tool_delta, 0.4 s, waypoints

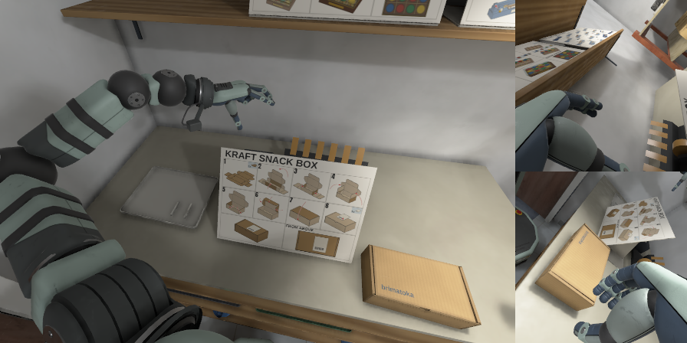R 596 483 113, -1 100 0, -89 0 47, 37, tips 13 14 104, 18 64 105, 4 64 105, -10 64 102. L -8 307 478, 54 82 18, -78 57 -26, 81, tips 13 10 103, 20 -89 104, 6 -89 105, -9 -34 56. Base. Head 33 47. Camera 680, 0 73 68, 100 0 0

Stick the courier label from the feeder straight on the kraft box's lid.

R503498499500500500501t500500500i500500500m499500500r500500500 L503500498500500500500t500500500i500500500m500500500r501501500 B513507522
